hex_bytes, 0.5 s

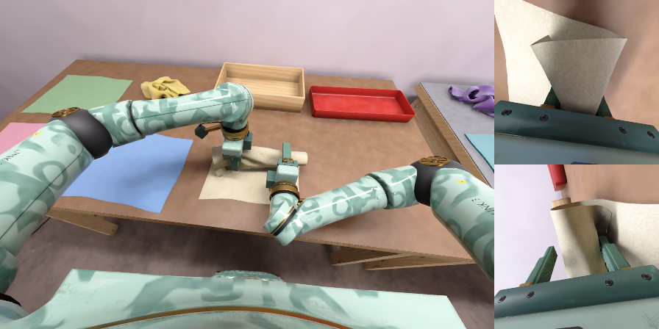R 108 426 299, 14 24 96, -2 97 -23, 69. L -34 460 305, -2 100 -7, 12 7 99, 35. Base. Camera 480, 0 84 54, 100 0 0

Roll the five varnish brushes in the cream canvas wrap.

80678F7906D98007FE12C80180480280A8007EDB6A800800800
